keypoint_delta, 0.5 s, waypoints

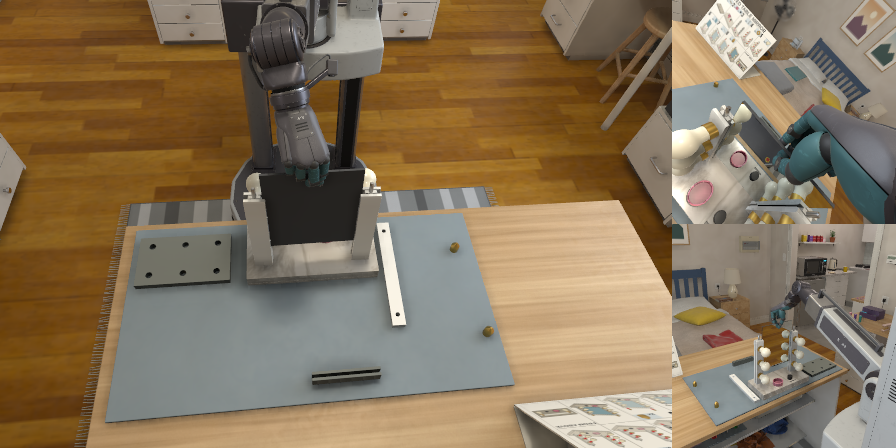R -10 642 533, 2 100 0, 37 0 -93, 1, tips 15 39 122, 23 57 122, 5 52 123, -8 28 65, -17 30 56. Base. Camera 973, 4 83 56, 100 -5 0

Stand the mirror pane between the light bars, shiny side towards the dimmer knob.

R500526501501500495498500503t498510496i499496499m500494497r500500498l501500501 B500500500
